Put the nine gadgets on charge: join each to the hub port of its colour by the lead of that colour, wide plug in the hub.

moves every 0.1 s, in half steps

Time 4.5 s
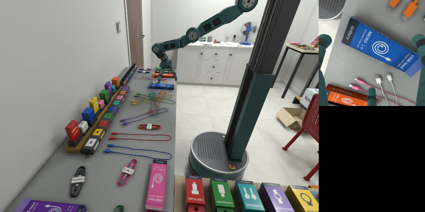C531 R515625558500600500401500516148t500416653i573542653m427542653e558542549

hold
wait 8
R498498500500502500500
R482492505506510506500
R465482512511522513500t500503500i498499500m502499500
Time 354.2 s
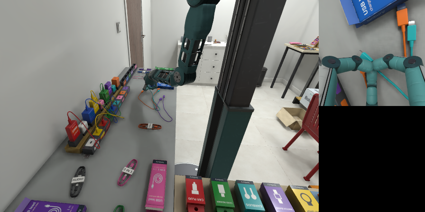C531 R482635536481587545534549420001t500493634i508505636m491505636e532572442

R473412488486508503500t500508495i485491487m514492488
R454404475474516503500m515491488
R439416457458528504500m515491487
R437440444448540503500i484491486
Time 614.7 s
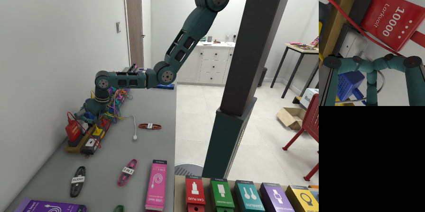C531 R407615412420560501440420507001t500495634i509505637m491505637e506564429

R500514502
hold
hold
hold
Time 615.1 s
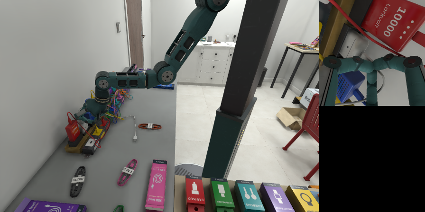C531 R407616412420560501440420507001t500495634i509505637m491505637e506564429

hold
R502510500
hold
hold
hold
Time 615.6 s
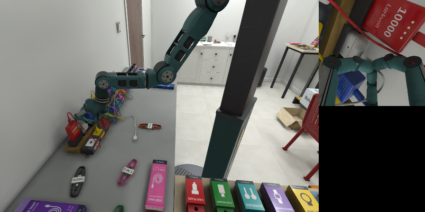C531 R407616412420560501440420507001t500495634i509505637m491505637e506564429

hold
hold
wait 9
R502510500t500514489i477487477m522487477
R502512500t500519484i472484467m527484468
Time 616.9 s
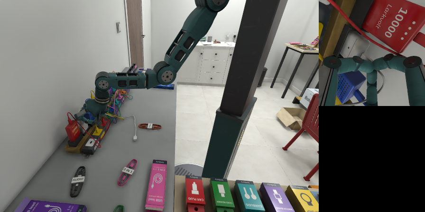C531 R407616412420560501440420507000t500495634i509505637m491505637e506564429

R502516500t500519483i471483466m528484467
R504518500
R504522500m528484466
R504524500
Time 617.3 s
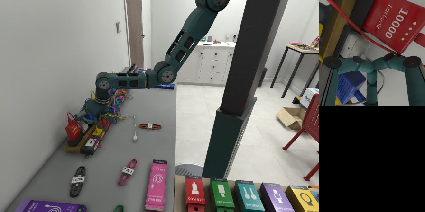C531 R407617412420559501441420507000t500495634i509505637m491505637e506564429

hold
hold
R504516500
R504508500m528484467
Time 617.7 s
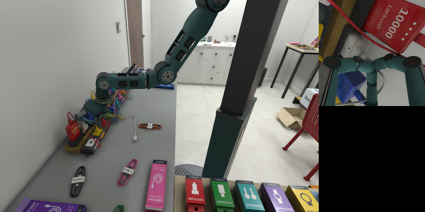C531 R407616412420560501441420507000t500495634i509505637m491505637e506564429

R502504500t500513489i477487476m522487476
R502502500t500500498i491495491m508495491
Rt500490502i503502499m497502499
Rt500489503i506503500m495503500
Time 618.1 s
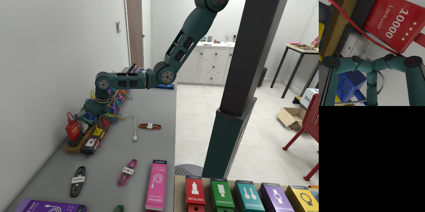C531 R407616412420560501440420507003t500491634i509505636m491505635e506565429

R504500500t500488504i507504500m494504501
R508498500t500491503
R514496497t500493501i504502500m498501500
R518490497t500494501i504502501m499501500
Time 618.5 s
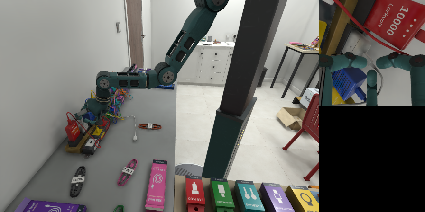C531 R408616412420561501440421507019t500481637i515509636m486508637e507565429

R526484497
R534476498t500496500i503502500m499501500
R542468500t500499500i502501500
R542466502t500503499i499499500
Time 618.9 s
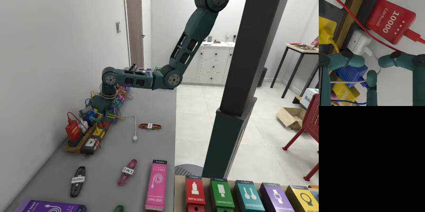C531 R416610412420560501440421507024t500477637i518511636m485509636e513568430

R528478500t500504499
hold
R500500500t500502500
hold
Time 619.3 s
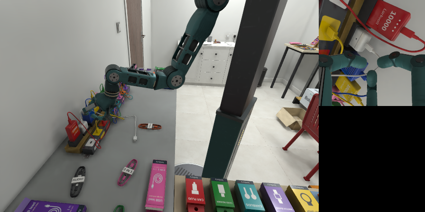C531 R418608412420560501440420507020t500482636i516510637m485509636e516570430

R504498500
R526488495
R556478491498502500500i499500500
R589474487488508495500
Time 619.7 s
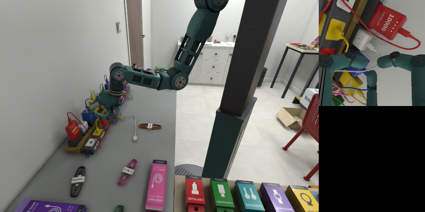C531 R426606410421561501440421509020t500482637i516509637m485509636e520571431

R609476488473518488500
R606492494459530476500
R590508501448540465500
R568522506445546457500
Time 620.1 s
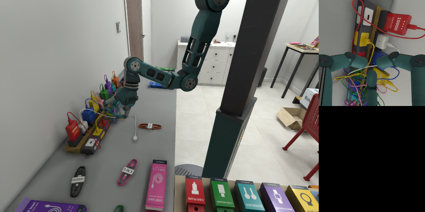C531 R447605409433574497433441544020t500482637i516509637m485509636e532575435

R553530509445548453500
R545534509447550451500
R543534510449548449500
R541534510453546447500
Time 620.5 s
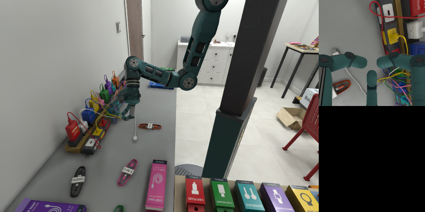C531 R457612411460590485442487580020t500482637i516509637m485509636e533576438

R539534510453546445500
R537536508455546445500
R536544506457546442500
R538560500459544444500
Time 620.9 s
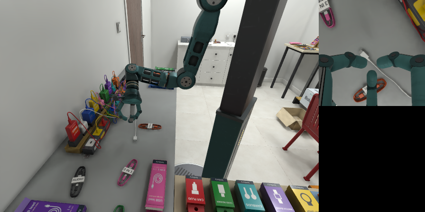C531 R465620411490593464475533591020t500482637i516509637m485509636e533575441

R536572494461540448500
R527574488474526467500
R515564487489512487500
R508540492
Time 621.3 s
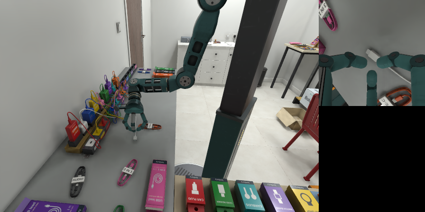C531 R471634409501587450498550587020t500482637i516509637m485509636e533575443

hold
hold
hold
hold
hold
